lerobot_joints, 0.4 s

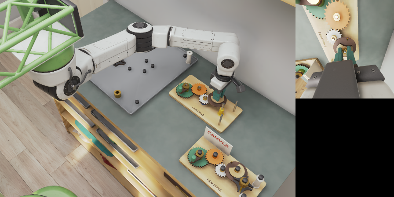R joints -9 75 82 70 -73 -92 -150, 832 -277 893, 0 0 -100, 100 1 0, 16. Torso joints 405. Base. Camera 87 -632 1916, 42 43 -80, 70 -71 -2
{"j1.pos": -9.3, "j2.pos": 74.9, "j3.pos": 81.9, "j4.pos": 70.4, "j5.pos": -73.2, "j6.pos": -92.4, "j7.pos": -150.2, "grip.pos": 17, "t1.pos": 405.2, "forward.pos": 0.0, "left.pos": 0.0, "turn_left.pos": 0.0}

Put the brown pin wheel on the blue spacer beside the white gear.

{"j1.pos": -9.3, "j2.pos": 74.4, "j3.pos": 82.0, "j4.pos": 70.0, "j5.pos": -72.7, "j6.pos": -91.9, "j7.pos": -149.9, "grip.pos": 0, "t1.pos": 405.2, "forward.pos": 0.1, "left.pos": 0.0, "turn_left.pos": 0.0}
